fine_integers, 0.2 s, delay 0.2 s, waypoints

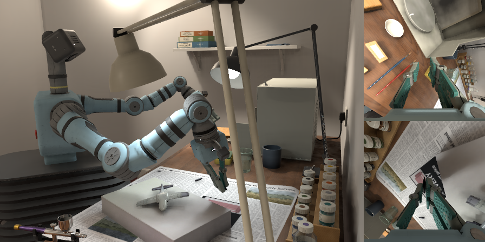R 412 -535 99, 33 10 -94, -94 -3 -33, 6. L 663 43 137, 46 -56 -69, 8 -75 66, 25. Camera 23 -1297 462, 34 92 -22, 94 -35 -3
41169,-53531,9904,-20422,19542,-2509,631,66278,4314,13672,23763,3226,5470,2513

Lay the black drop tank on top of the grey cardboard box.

34224,-56678,9880,-22211,18871,-1309,0,66292,4367,13671,23768,3242,5488,2514
